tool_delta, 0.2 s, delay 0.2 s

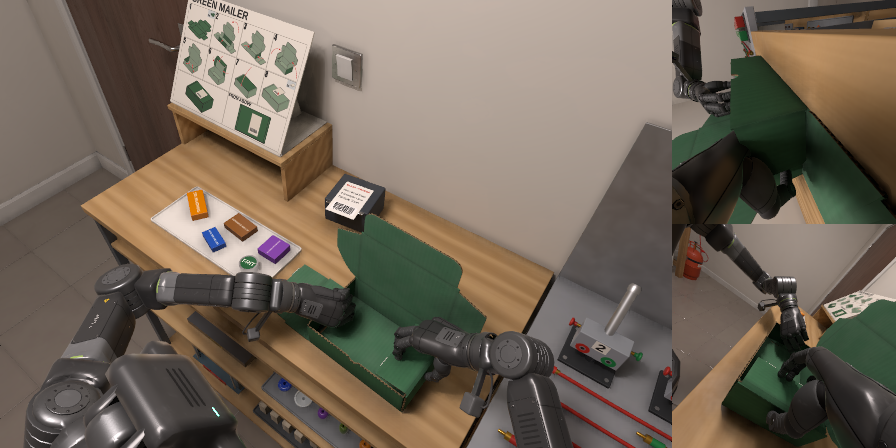R 146 796 401, -21 97 11, -75 -23 62, 50, tips 15 13 124, 24 76 125, 6 80 126, -10 40 66, -22 39 60. L 21 835 565, 52 51 68, -77 -5 63, 0, tips 18 -34 107, 20 -48 107, 6 -47 65, -10 -43 56, -22 -42 51. Base. Camera 1686, 0 73 69, 100 0 0

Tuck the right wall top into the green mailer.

R499492509506500500492t500504500i500495500m500493499r500500500l500500500 L504500503500497500500t497484491i503514488m500501499r500500500l500500500 B500500500
